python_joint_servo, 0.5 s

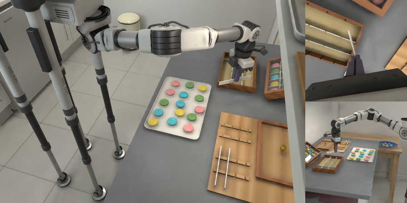R joints 27 108 -105 83 -70 78 17, 809 134 76, 0 0 -100, 57 -82 0, 2. Torso joints 636. Base. Camera 738 -783 758, -24 68 -69, 95 31 -2
arm.servo_j([0.467, 1.893, -1.834, 1.453, -1.214, 1.359, 0.304])
arm.gripper.move(0.002)
torso.move(0.636)
base.move(0.000, 0.000, 0.000)

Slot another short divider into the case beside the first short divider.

arm.servo_j([0.244, 1.887, -1.889, 1.296, -1.173, 1.369, 0.715])
arm.gripper.move(0.000)
